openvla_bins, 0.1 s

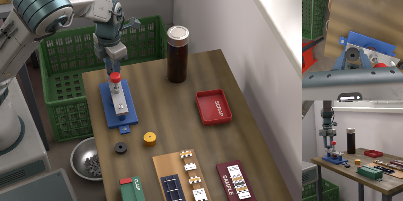R -118 -95 1540, 2 66 75, 59 60 -54, 34. Base. Camera 1180, -2 -66 -75

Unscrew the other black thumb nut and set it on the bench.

131 122 125 128 136 138 0 128 128 128
